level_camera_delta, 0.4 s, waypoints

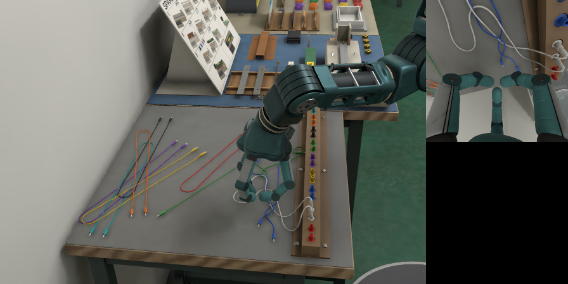R 42 622 760, -20 94 -27, 43 -16 -89, 14, tips 0 -15 137, 13 8 136, -13 7 136. Base. Camera 677, -3 54 84, 100 6 0

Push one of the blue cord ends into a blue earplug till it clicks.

R512528491510474494501t500500500i500500500m500500500
